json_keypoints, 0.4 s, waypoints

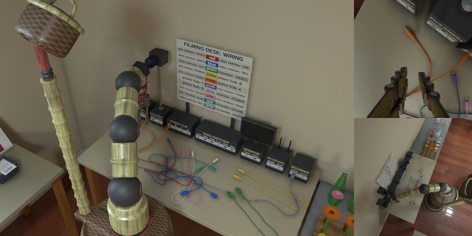R 640 377 977, -1 -1 -100, 60 -80 0, 24. Base. Camera -595 -626 2271, 66 41 -63, 52 -85 -1
{"arm": {"points": [640.9, 377.6, 1097.2, 626.8, 394.5, 977.2, 653.3, 359.4, 977.2]}, "base": [0.0, 0.0, 0.000]}

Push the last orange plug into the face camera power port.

{"arm": {"points": [693.8, 417.5, 1101.8, 673.4, 426.5, 981.9, 713.3, 408.0, 981.7]}}
